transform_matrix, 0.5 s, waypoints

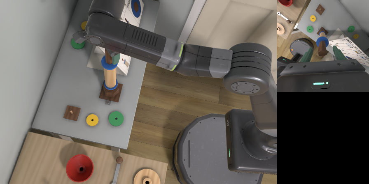R 695 -188 372, 0 -1 -100, 59 -81 1, 70. Camera 634 228 1132, -5 -35 -94, -99 -7 8
matrix: 0.807 0.590 0.003 0.695 0.590 -0.807 -0.005 -0.188 -0.001 0.006 -1.000 0.372; gripper: 0.070

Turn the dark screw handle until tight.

matrix: 0.812 0.584 0.000 0.696 0.584 -0.812 -0.002 -0.187 -0.001 0.001 -1.000 0.401
